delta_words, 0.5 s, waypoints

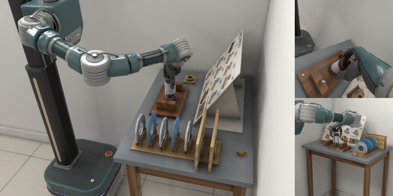R 64 650 1075, -1 100 1, -21 -1 98, 52, tips 15 13 125, 24 81 125, 6 81 125, -10 40 66, -21 39 59. Base. Camera 1540, -3 56 83, 100 5 0

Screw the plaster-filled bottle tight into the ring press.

R up 1 ccw 21 open 1t500500500i500500500m500500500r500500500l500500500 B500500500
